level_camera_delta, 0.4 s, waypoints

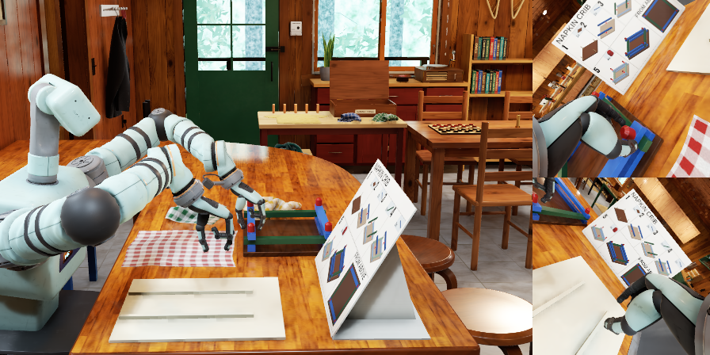R -103 477 1317, 0 100 0, 99 0 15, 18, tips 12 18 105, 13 61 106, 6 36 62. L -39 548 1663, 0 100 0, -98 0 20, 18, tips 13 -18 104, 13 -60 105, 6 -37 61. Base. Camera 1626, 0 24 97, 100 0 0

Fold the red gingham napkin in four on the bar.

R500500500500500500501t500499500i500501500m500500500 L500482500500500500511t500508500i500492500m500501501 B500500500
